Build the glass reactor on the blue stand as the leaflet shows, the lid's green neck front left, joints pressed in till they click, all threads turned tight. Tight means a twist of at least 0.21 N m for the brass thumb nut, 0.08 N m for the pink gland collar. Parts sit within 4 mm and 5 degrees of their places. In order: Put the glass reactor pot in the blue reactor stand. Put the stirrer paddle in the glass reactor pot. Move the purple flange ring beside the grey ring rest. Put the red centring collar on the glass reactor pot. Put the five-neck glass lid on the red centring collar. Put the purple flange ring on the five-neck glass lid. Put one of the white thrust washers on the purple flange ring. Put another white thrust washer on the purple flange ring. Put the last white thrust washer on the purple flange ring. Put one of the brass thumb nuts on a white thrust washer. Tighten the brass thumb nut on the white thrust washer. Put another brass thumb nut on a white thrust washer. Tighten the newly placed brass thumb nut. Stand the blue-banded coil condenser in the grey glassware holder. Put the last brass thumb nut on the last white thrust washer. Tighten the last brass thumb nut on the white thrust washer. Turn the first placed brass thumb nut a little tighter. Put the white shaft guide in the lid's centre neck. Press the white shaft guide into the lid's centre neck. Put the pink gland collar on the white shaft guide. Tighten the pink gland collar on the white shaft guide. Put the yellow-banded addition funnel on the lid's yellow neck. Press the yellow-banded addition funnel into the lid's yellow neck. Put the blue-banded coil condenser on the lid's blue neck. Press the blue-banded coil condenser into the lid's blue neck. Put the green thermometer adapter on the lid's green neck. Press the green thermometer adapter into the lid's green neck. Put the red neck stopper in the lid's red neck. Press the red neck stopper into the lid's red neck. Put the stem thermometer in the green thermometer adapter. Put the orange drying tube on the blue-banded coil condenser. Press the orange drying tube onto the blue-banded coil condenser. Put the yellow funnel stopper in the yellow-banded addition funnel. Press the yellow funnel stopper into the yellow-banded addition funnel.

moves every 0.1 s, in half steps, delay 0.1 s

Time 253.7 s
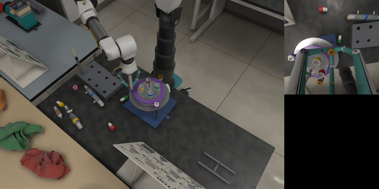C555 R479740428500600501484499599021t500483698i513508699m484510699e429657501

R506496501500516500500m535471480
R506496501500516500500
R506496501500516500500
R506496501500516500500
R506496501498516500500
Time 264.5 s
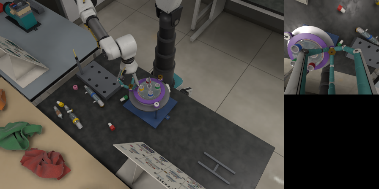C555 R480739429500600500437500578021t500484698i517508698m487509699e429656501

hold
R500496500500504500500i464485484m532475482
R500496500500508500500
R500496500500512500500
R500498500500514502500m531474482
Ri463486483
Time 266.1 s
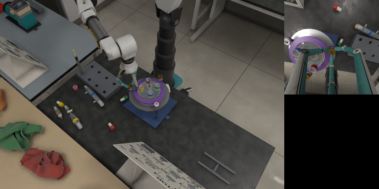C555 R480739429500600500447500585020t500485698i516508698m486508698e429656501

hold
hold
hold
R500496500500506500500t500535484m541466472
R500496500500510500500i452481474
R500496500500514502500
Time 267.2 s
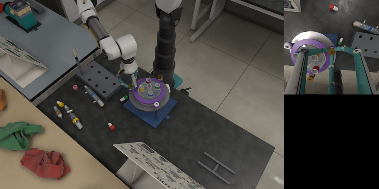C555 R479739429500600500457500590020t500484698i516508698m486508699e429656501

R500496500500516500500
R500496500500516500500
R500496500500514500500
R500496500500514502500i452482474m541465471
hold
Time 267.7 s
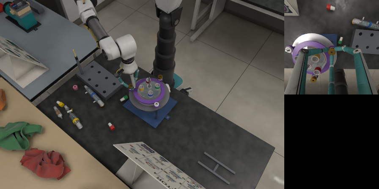C555 R479739429501600500465500594020t500484698i516508698m486508699e429656501

hold
hold
hold
R500496500500506500500
R500496500500510500500e499510504
R500496500500514500500i452483475
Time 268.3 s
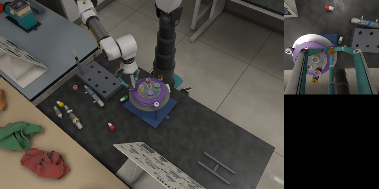C555 R479739428500600500468500595020t500485698i516508698m486508698e429657501

R500496500498514500500
R500496500498516500500
R500496500500516500500
R500496500500516500500
R500496500500514500500
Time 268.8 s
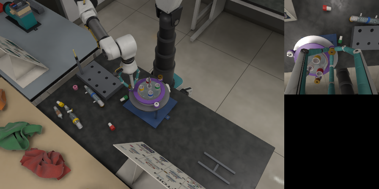C555 R479739428501600500476500597020t500485698i516508698m486508698e429658502

R500496500500514502500
R500496500500514502500m541464471
R500496500500516502500
R500496500500514500500
R500496500500512500500
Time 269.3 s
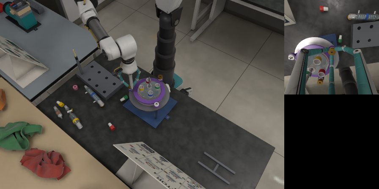C555 R479739428500600500484500599020t500485698i516508698m486508699e429658501

hold
hold
hold
hold
R500496502498506500500i452484475m541463470
R500496502498510500500
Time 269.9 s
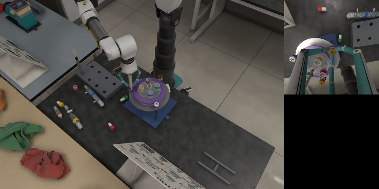C555 R479739428500600501488500599020t500485698i516508698m486508699e429658502

R500496502500512500500
R500496500500514500500
R500496500500514502500
R500496500500516502500
hold
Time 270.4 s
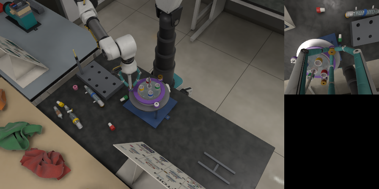C555 R479739428500600500494500600020t500485698i515509698m486508698e429659502

hold
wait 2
Rt500527490i464485484m533471480
Rt500509497i487496496m512489495
Rt500499500i500501500m499500500
Rt500499500i501501500m499500500
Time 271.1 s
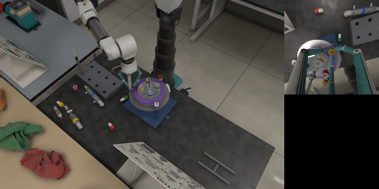C555 R479739428500600500498500600022t500484698i516508699m486509699e429659502

Rt500499500i501502500m498500500
R502498501t500499500i501502500m499500500
Rt500497500i502502500m498500500
Ri501501500
hold
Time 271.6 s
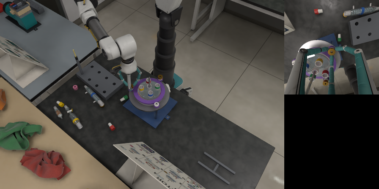C555 R479739429500600500499500600030t500479699i519511699m481511699e429659502

Rt500499500i501500500m498501500
Rt500498501i502501501
Rt500498501m498501500
Rt500498501m499501500
Rm499501500
Rt500499500
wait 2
R504488499
R504472499
R504448499
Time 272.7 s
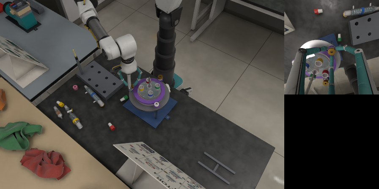C555 R479738429500600500499500600035t500476700i521512700m479512699e429658501

R502432500
R502430500
R502440501
R504460499
hold
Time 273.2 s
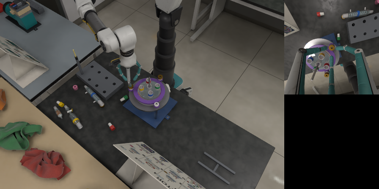C555 R479727429500600500499500600035t500476700i521512700m479512699e428652501

hold
hold
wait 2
R502496500
Re498504500
Re496510501
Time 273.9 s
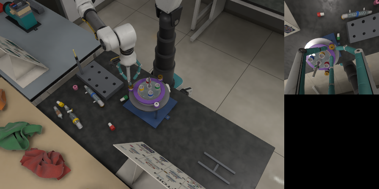C555 R479725428500600500499500600035t500476700i521512700m479512699e428652501

Re496516501
Re496518499
Re493522498
Re493526496
R504496501e493528496
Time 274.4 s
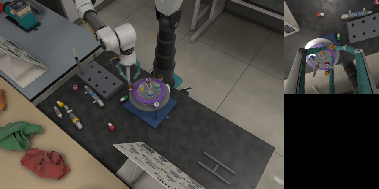C555 R479726428500600500499500600035t500476700i521512700m479512699e427655500

Re493528496
R504496501e493528496
Re494530493
Re494530493
Re494530493
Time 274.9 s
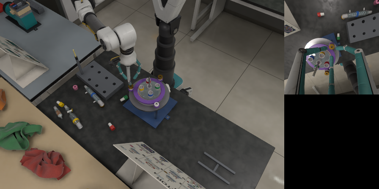C555 R479725429500600500499500600035t500476700i521512700m479512699e426661499

R502500500e494528493
Re494526493
Re495520495
Re495516495
hold
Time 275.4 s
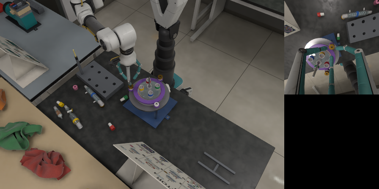C555 R479725428500600500499500600035t500476700i521512700m479512699e425665498

hold
hold
hold
hold
R492508500502504500500t500501500i499499500m501500500
R480518501506510501500t500502499i497498499m503498499
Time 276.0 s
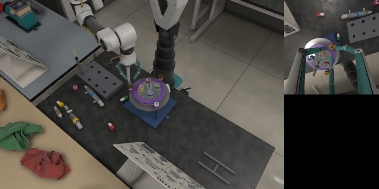C555 R479725428500600500499500600035t500476700i521512700m479512699e425666497

R453534501513522501500t500509498i489493497m511494497
R428550501519532502500t500501500i498499500m501499500
R403568501525544502500t500507498i491495497m509495497
R385582502530552505500t500497501i505503502m496502502
R371592503535556508500
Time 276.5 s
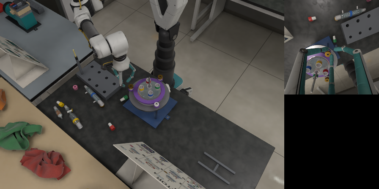C555 R467734429501599511517489598018t500483698i512507697m487508697e423670499

R363598503536558512500
R359598504537560516500
R361598503535558518500i501501500m499501500
R373588504533552519500
R392578506527544518500
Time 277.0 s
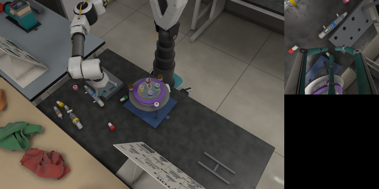C555 R440753431503594535555469578029t500479699i518510700m482510700e430677493

R424560508520532516500
R451544510513520511500
R476536512506510509500
R491530515
R500522510
